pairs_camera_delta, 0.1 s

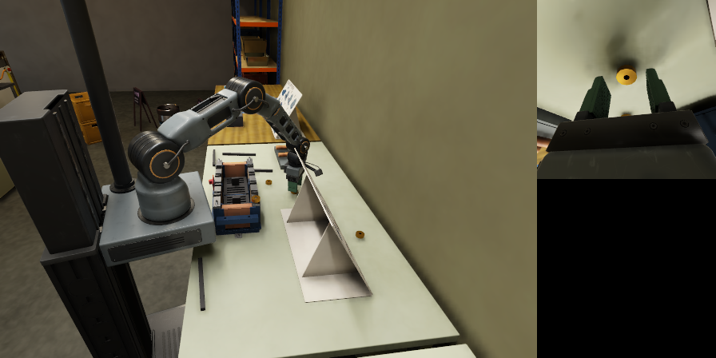R 112 27 1215, -1 86 51, -39 46 -80, 52. Base. Camera 682, 2 -86 -51

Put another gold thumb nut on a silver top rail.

position x=+0 y=+13 z=+8 rotation rx=+0.0 ry=-0.1 rz=+0.0
